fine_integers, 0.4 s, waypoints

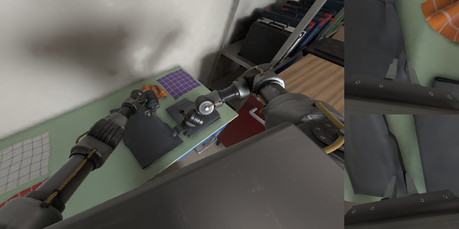R 406 -172 828, 17 38 -91, 24 -91 -33, 23. L 614 -68 828, 25 6 -97, 22 -98 0, 22. Base. Head -22 56. Camera 116 -27 1517, 52 -21 -83, -37 -93 0
40637,-17166,82757,-27387,-2947,-3051,2254,61402,-6785,82824,-30648,-3333,-4070,2238,0,0,0,-3830,9758

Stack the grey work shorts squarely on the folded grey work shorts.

40802,-17851,84400,-27387,-2926,-3063,2854,61390,-6887,84442,-30656,-3338,-4073,2838,0,0,-4,-3827,9759
